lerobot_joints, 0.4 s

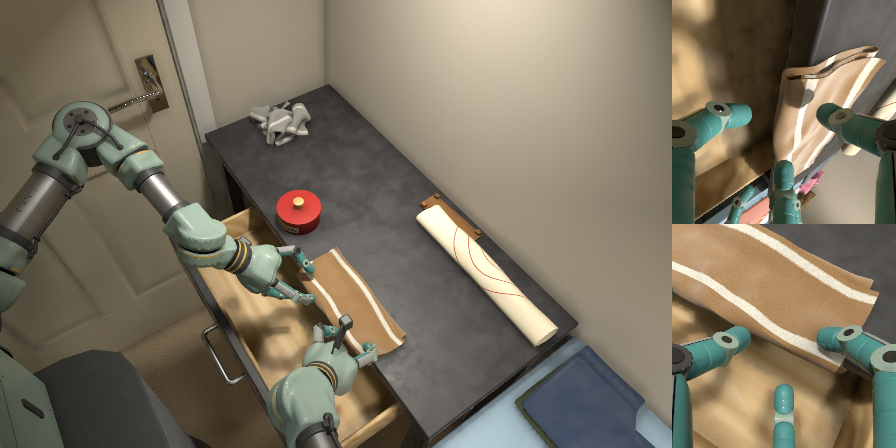R joints 107 35 -115 119 -145 55 0, 566 -66 860, 60 36 -72, 12 -93 -36, 59, tips 0 -38 147, 32 19 147, -32 19 147. L joints 108 39 -118 120 -146 54 120, 566 94 858, 61 -35 -71, 74 57 35, 59, tips 0 38 147, 33 -19 147, -32 -19 147. Torso joints 221. Base. Camera 336 -356 1732, 34 50 -80, 84 -55 2
{"right_j1.pos": 106.9, "right_j2.pos": 34.8, "right_j3.pos": -115.4, "right_j4.pos": 118.8, "right_j5.pos": -145.3, "right_j6.pos": 55.5, "right_j7.pos": 0.3, "right_grip.pos": 42, "right_thumb_x.pos": 0.0, "right_thumb_y.pos": -38.1, "right_thumb_z.pos": 147.1, "right_index_x.pos": 32.4, "right_index_y.pos": 19.0, "right_index_z.pos": 147.1, "right_middle_x.pos": -32.4, "right_middle_y.pos": 18.8, "right_middle_z.pos": 147.1, "left_j1.pos": 107.9, "left_j2.pos": 38.7, "left_j3.pos": -117.6, "left_j4.pos": 120.2, "left_j5.pos": -146.3, "left_j6.pos": 53.6, "left_j7.pos": 119.8, "left_grip.pos": 41, "left_thumb_x.pos": 0.0, "left_thumb_y.pos": 37.6, "left_thumb_z.pos": 146.9, "left_index_x.pos": 32.6, "left_index_y.pos": -18.7, "left_index_z.pos": 146.9, "left_middle_x.pos": -32.1, "left_middle_y.pos": -18.5, "left_middle_z.pos": 146.9, "t1.pos": 220.7, "forward.pos": 0.0, "left.pos": 0.0, "turn_left.pos": 0.0}

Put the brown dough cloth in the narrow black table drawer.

{"right_j1.pos": 106.2, "right_j2.pos": 35.2, "right_j3.pos": -115.4, "right_j4.pos": 118.1, "right_j5.pos": -146.4, "right_j6.pos": 54.5, "right_j7.pos": -0.2, "right_grip.pos": 42, "right_thumb_x.pos": 0.0, "right_thumb_y.pos": -38.2, "right_thumb_z.pos": 147.1, "right_index_x.pos": 32.3, "right_index_y.pos": 18.5, "right_index_z.pos": 147.0, "right_middle_x.pos": -32.6, "right_middle_y.pos": 18.8, "right_middle_z.pos": 147.0, "left_j1.pos": 107.8, "left_j2.pos": 38.5, "left_j3.pos": -117.6, "left_j4.pos": 120.2, "left_j5.pos": -146.8, "left_j6.pos": 53.9, "left_j7.pos": 119.9, "left_grip.pos": 41, "left_thumb_x.pos": 0.0, "left_thumb_y.pos": 36.9, "left_thumb_z.pos": 146.9, "left_index_x.pos": 32.0, "left_index_y.pos": -18.3, "left_index_z.pos": 146.8, "left_middle_x.pos": -31.8, "left_middle_y.pos": -18.4, "left_middle_z.pos": 146.8, "t1.pos": 220.8, "forward.pos": -0.1, "left.pos": 0.0, "turn_left.pos": 0.0}
